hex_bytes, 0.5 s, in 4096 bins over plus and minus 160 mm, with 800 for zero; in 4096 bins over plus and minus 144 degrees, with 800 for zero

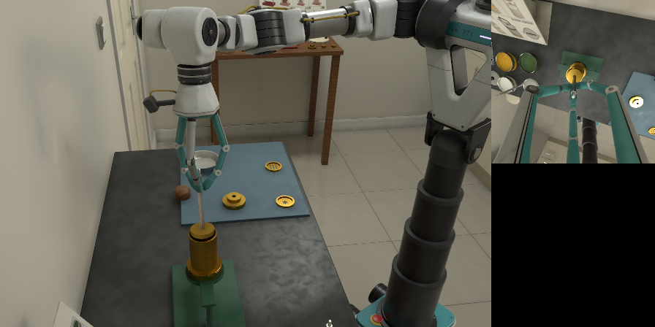R -86 521 748, 1 98 -17, 17 17 97, 4, tips 0 -8 199, 9 5 200, -7 4 199. Base. Camera 831, 0 53 85, 100 0 0

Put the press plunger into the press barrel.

807810842800800800F93800800800800800800800800800800800800
